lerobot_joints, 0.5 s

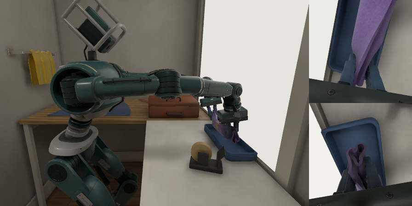R joints 96 8 -111 40 -70 70 -62, 663 -105 97, 17 10 -98, -99 -2 -17, 18. L joints 89 19 -92 50 -82 70 -60, 656 118 99, 19 -26 -95, -98 -3 -19, 19. Torso joints 341. Base. Camera 315 -799 415, 0 97 -24, 100 0 0
{"right_j1.pos": 95.6, "right_j2.pos": 8.4, "right_j3.pos": -111.3, "right_j4.pos": 40.2, "right_j5.pos": -70.0, "right_j6.pos": 69.9, "right_j7.pos": -62.4, "right_grip.pos": 16, "left_j1.pos": 88.7, "left_j2.pos": 19.0, "left_j3.pos": -91.8, "left_j4.pos": 50.2, "left_j5.pos": -81.7, "left_j6.pos": 70.0, "left_j7.pos": -60.2, "left_grip.pos": 17, "t1.pos": 340.9, "forward.pos": 0.0, "left.pos": 0.0, "turn_left.pos": 0.0}

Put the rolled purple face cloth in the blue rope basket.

{"right_j1.pos": 87.1, "right_j2.pos": 3.2, "right_j3.pos": -111.4, "right_j4.pos": 28.2, "right_j5.pos": -71.9, "right_j6.pos": 62.9, "right_j7.pos": -68.4, "right_grip.pos": 15, "left_j1.pos": 82.3, "left_j2.pos": 14.6, "left_j3.pos": -92.5, "left_j4.pos": 40.8, "left_j5.pos": -84.0, "left_j6.pos": 62.0, "left_j7.pos": -66.0, "left_grip.pos": 15, "t1.pos": 341.0, "forward.pos": -0.1, "left.pos": -0.2, "turn_left.pos": 0.0}
